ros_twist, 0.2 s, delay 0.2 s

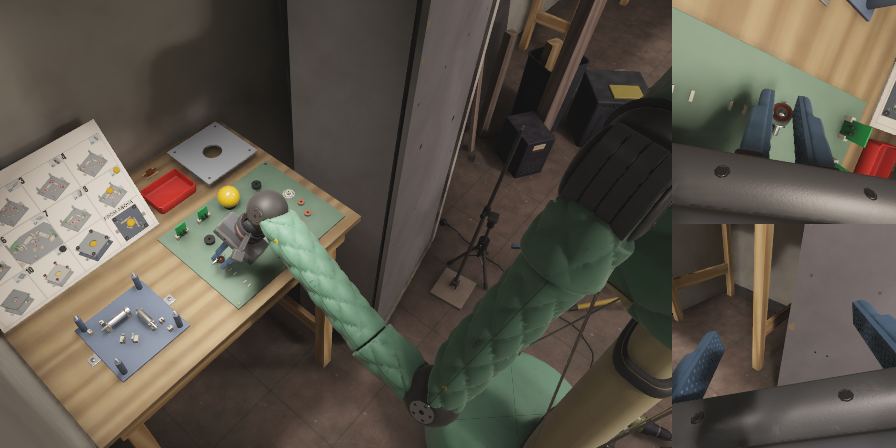R 243 -120 693, 80 58 -14, 59 -73 34, 110. L 680 552 924, 37 44 -82, 85 21 49, 18. Base. Camera -17 894 1983, 44 -45 -78, -69 -72 3

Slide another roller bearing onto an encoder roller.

right_twist: {linear: {x: 0.000, y: 0.000, z: 0.000}, angular: {x: 0.00, y: 0.00, z: 0.00}}
right_gripper: {position: 0.110}
left_twist: {linear: {x: 0.029, y: 0.168, z: 0.003}, angular: {x: -0.60, y: -0.50, z: 0.89}}
left_gripper: {position: 0.000}
cmd_vel: {linear: {x: 0.000, y: 0.000}, angular: {z: 0.00}}
